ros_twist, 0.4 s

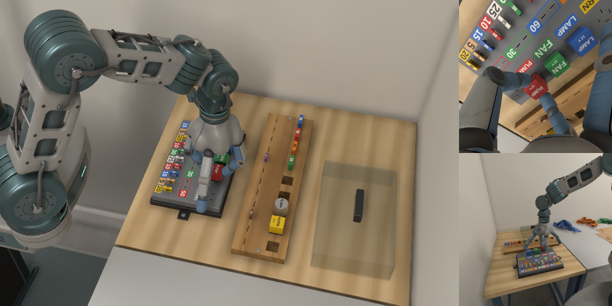R 461 151 875, 0 0 -100, 100 -1 0, 25, tips 0 -22 157, 113 0 147, 0 22 157, -111 0 148. Base. Camera 675 -619 1833, -15 64 -75, 97 24 1

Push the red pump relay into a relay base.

twist: {linear: {x: -0.001, y: 0.000, z: -0.011}, angular: {x: 0.00, y: 0.00, z: 0.00}}
gripper: {position: 0.010}
thumb: {thumb_x: 0.000, thumb_y: 0.000, thumb_z: 0.000}
index: {index_x: 0.000, index_y: 0.000, index_z: 0.000}
middle: {middle_x: 0.000, middle_y: 0.000, middle_z: 0.000}
ring: {ring_x: 0.000, ring_y: 0.000, ring_z: 0.000}
cmd_vel: {linear: {x: 0.000, y: 0.000}, angular: {z: 0.000}}
